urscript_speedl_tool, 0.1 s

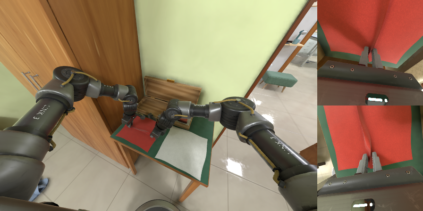R -36 599 392, -37 91 18, 43 0 90, 14. L -201 601 472, -18 98 9, -43 0 -90, 12. Base. Camera 616, 0 66 75, 100 0 0

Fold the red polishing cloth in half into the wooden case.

speedl(in_tool([0.000, 0.000, 0.000, 0.04, 0.02, 0.01]), a=5) # right
rq_move(230) # right
speedl(in_tool([-0.006, 0.001, 0.001, 0.00, 0.00, 0.00]), a=5) # left
rq_move(234) # left
set_base([0.000, 0.000, 0.00])
